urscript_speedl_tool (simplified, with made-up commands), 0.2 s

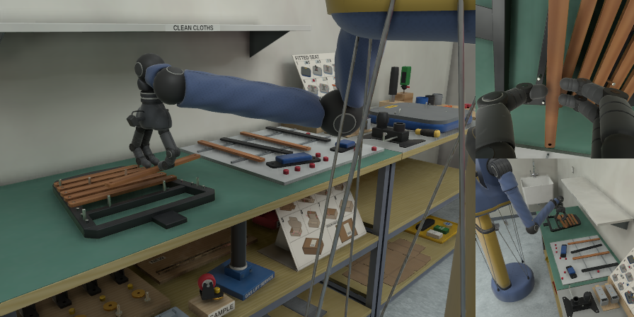R -220 362 1144, 1 100 0, -79 0 61, 18, tips 0 -23 159, 15 18 160, -15 18 160. Base. Camera 1199, 0 28 96, 100 0 0

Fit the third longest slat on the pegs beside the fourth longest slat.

speedl(in_tool([0.200, -0.001, 0.007, -0.01, 0.00, 0.42]), a=5)
rq_move(249)
set_thumb([0.000, 0.000, 0.000])
set_index([0.000, 0.000, 0.000])
set_middle([0.000, 0.000, 0.000])
set_base([0.000, 0.000, 0.00])
